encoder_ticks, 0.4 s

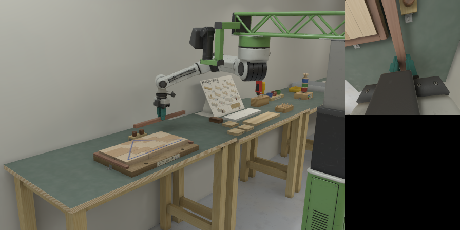R joints 32 90 -112 83 93 -68 -42, 939 5 109, 1 0 -100, 100 5 1, 20. Torso joints 506. Base. Camera -535 1408 677, 68 -69 -26, -71 -70 1
2411,3076,770,2993,3105,1280,1566,20,506,0,0,2048

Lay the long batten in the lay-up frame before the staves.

2417,3103,752,3228,3038,1298,1796,0,504,0,0,2048
